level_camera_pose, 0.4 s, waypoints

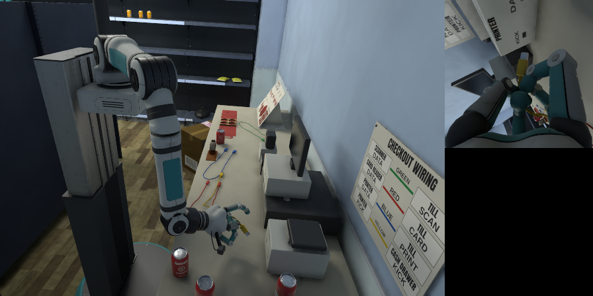R 98 655 707, 83 37 42, -53 26 81, 22, tips 0 23 113, 19 -10 106, 8 6 134, 15 -20 79, -40 -13 147. Base. Camera 760, 2 46 89, 100 -5 0
R525664427583537542447526581022t500500500i500500500m500500500r500500500l500500500 B500500500

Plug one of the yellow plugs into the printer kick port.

R525664427577545546439528574022t500503496i500500499r497503514
